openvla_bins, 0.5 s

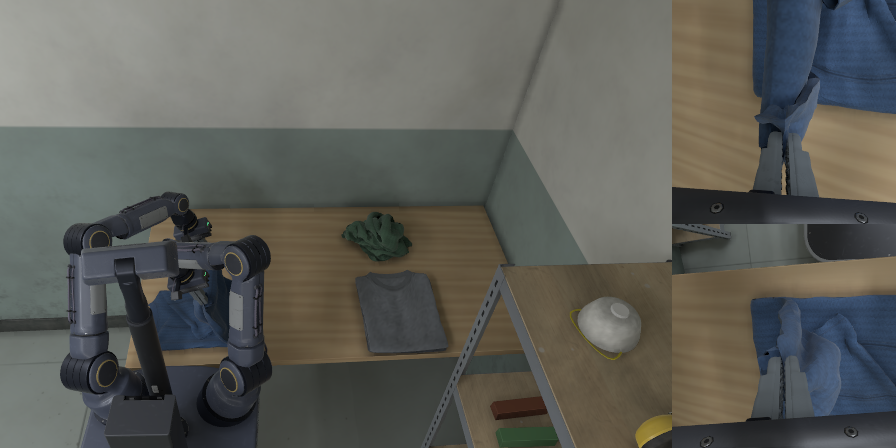R -407 232 1699, 27 66 70, -96 27 10, 2. L -432 86 1845, 27 66 70, -96 27 11, 3. Base. Camera 1603, 8 -71 -70

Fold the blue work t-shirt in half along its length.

136 119 139 129 122 121 0 128 118 138 129 122 121 0 117 149 118
